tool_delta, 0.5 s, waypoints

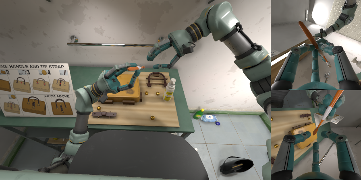R 71 295 385, -79 59 -14, -52 -53 67, 34, tips 0 -25 147, 22 13 147, -22 12 147. L -5 271 310, 84 -54 11, 47 58 -66, 9, tips 0 16 147, 8 -7 145, -8 -7 145. Base. Head 3 51. Camera 622, 0 78 62, 100 0 0

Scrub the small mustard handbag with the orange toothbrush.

R498502534499500498501t500500500i500500500m500500500 L501500500500500500491t500491496i497506497m504505497 B500500500 E498500
